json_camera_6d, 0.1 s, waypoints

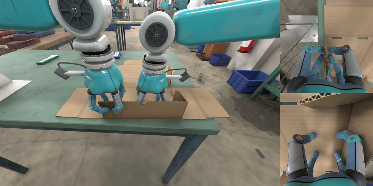R 35 37 351, 0 77 64, -70 45 -55, 69, tips 0 -41 123, 42 0 123, 0 41 123, -40 0 123. L -81 38 293, 0 77 64, -71 -45 54, 18, tips 0 16 120, 16 0 120, 0 -16 120, -14 0 119. Base. Head 0 40. Camera 269, 0 -77 -64
{"right": {"position": [0.035, 0.037, 0.351], "rotation": [0.710, 0.452, -0.540, -0.704, 0.452, -0.548], "gripper": 0.069, "thumb": [0.000, -0.041, 0.123], "index": [0.042, 0.000, 0.123], "middle": [0.000, 0.041, 0.123], "ring": [-0.040, 0.000, 0.123]}, "left": {"position": [-0.081, 0.038, 0.293], "rotation": [-0.704, 0.454, -0.547, -0.711, -0.453, 0.538], "gripper": 0.018, "thumb": [0.000, 0.016, 0.120], "index": [0.016, 0.000, 0.120], "middle": [0.000, -0.016, 0.120], "ring": [-0.014, 0.000, 0.119]}, "base": [0.000, 0.000, 0.000], "head": [-0.001, 0.697]}

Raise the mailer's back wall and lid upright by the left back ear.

{"right": {"position": [0.036, 0.044, 0.357], "rotation": [0.699, 0.464, -0.545, -0.715, 0.453, -0.532], "gripper": 0.067, "thumb": [0.000, -0.041, 0.123], "index": [0.039, 0.000, 0.124], "middle": [0.000, 0.039, 0.123], "ring": [-0.038, 0.000, 0.123]}, "left": {"position": [-0.091, 0.028, 0.291], "rotation": [-0.707, 0.460, -0.538, -0.707, -0.450, 0.545], "gripper": 0.047, "thumb": [0.000, 0.028, 0.123], "index": [0.032, 0.000, 0.124], "middle": [0.000, -0.034, 0.124], "ring": [-0.035, 0.000, 0.124]}, "base": [0.000, 0.000, 0.000], "head": [-0.007, 0.697]}
